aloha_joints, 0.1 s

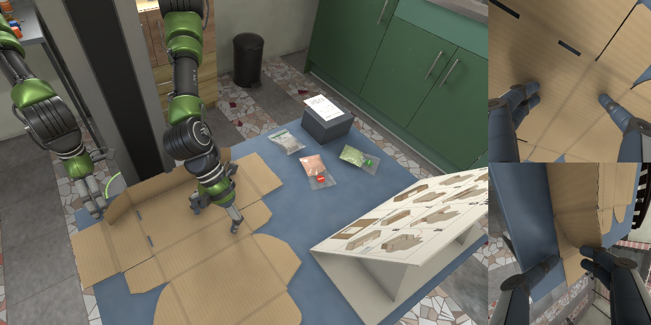R joints -12 -23 95 -1 -69 11, 380 -179 36, 68 1 -73, 73 0 68, 31, tips 0 -25 146, 12 23 146, -12 24 147. L joints -25 13 58 -38 -47 -107, 536 54 18, 2 -7 -100, 91 43 -1, 88, tips 0 53 145, 12 -52 145, -12 -52 146. Torso joints 788. Base. Camera 852 -83 640, -53 36 -77, 53 85 3
[-0.436, 0.221, 1.004, -0.671, -0.819, -1.873, 0.69, 0.000, 0.053, 0.145, 0.012, -0.052, 0.145, -0.012, -0.052, 0.146, -0.203, -0.396, 1.650, -0.010, -1.202, 0.198, 0.25, 0.000, -0.025, 0.146, 0.012, 0.023, 0.146, -0.012, 0.024, 0.147, 0.788, 0.000, 0.000, 0.000]

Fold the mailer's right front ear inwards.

[-0.436, 0.216, 0.968, -0.710, -0.781, -1.831, 0.70, 0.000, 0.053, 0.145, 0.012, -0.052, 0.147, -0.012, -0.051, 0.147, -0.215, -0.325, 1.637, 0.006, -1.342, 0.204, 0.36, 0.000, -0.032, 0.146, 0.012, 0.035, 0.146, -0.012, 0.031, 0.147, 0.787, 0.000, 0.000, 0.000]
